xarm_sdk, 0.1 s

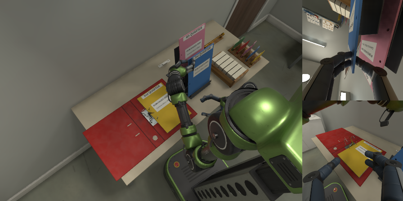R 288 12 980, 53 73 -43, 84 -53 14, 59, tips 0 -39 145, 12 37 147, -12 37 146. L 526 -44 1070, 26 -96 -13, 91 29 -30, 0, tips 0 8 144, 12 -7 146, -12 -7 146. Base. Camera 56 538 1922, 38 -28 -88, -50 -86 5
right.set_servo_cartesian([287.7, 12.0, 979.5, 162.1, -63.1, 74.0])
right.set_gripper_position(400)
right.move_thumb(0.0, -39.0, 145.3)
right.move_index(11.5, 37.4, 146.8)
right.move_middle(-11.5, 37.5, 146.4)
left.set_servo_cartesian([526.4, -44.5, 1069.9, -114.3, 70.8, 172.1])
left.set_gripper_position(0)
left.move_thumb(0.0, 8.0, 144.3)
left.move_index(11.5, -7.3, 145.9)
left.move_middle(-11.5, -7.4, 145.6)
base.move(0.0, 0.0, 0.0)

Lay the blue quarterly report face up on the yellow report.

right.set_servo_cartesian([288.0, 12.1, 979.5, 162.1, -63.1, 74.0])
right.set_gripper_position(405)
right.move_thumb(0.0, -39.7, 145.1)
right.move_index(11.5, 37.1, 146.6)
right.move_middle(-11.5, 37.4, 146.4)
left.set_servo_cartesian([524.1, -13.2, 1102.0, -119.8, 69.9, 162.3])
left.move_thumb(0.0, -22.0, 124.4)
left.move_index(11.5, 17.8, 132.4)
left.move_middle(-11.5, 15.8, 132.6)
base.move(0.1, 0.1, 0.0)
